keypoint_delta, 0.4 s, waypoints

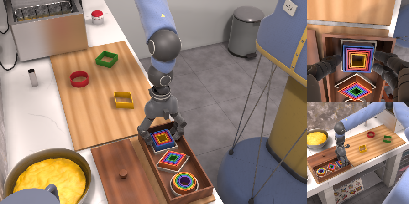R 34 902 834, 4 100 -2, 94 -3 35, 70, tips 0 -47 177, 15 45 178, -15 46 178. Base. Camera 958, 0 67 75, 100 0 0

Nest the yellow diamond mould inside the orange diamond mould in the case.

R479466531495501498506499502t500497500i500503500m500503500 B500500500
